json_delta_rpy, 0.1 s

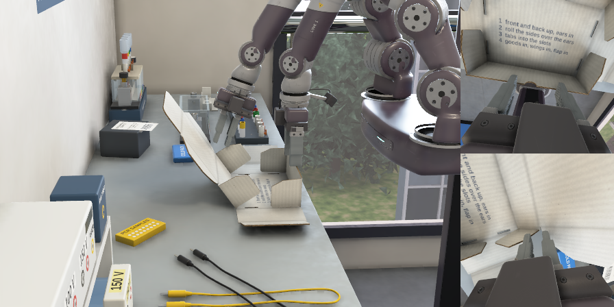R 504 -92 94, 33 12 -93, 94 -5 33, 19. L 344 18 84, 0 0 -100, -3 -100 0, 70. Base. Camera 613 1461 575, -8 -95 -32, -100 8 0

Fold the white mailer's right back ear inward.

{"right": {"position": {"x": -10.3, "y": 0.3, "z": -2.5}}, "left": {"grip": 0.74}}
